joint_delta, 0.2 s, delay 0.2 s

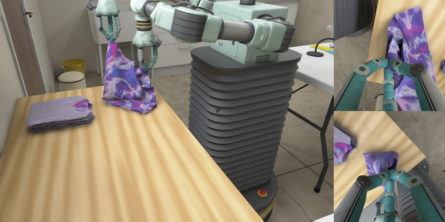R joints 119 24 -107 71 -103 116 -5, 568 -162 248, 0 0 -100, -98 -20 0, 0, tips 0 -4 147, 5 4 148, -11 7 145. L joints 101 8 -87 93 -118 116 93, 457 -34 146, 0 0 -100, 69 72 0, 3, tips 0 8 147, 8 -6 148, -9 -7 147. Torso joints 264. Base. Camera 746 950 509, -31 -82 -49, -93 36 0

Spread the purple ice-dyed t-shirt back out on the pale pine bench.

R552526492536512538442525t500523485i471482475m524486483 L585577489509569530261521t500477485i473518477m528518477 B500500500
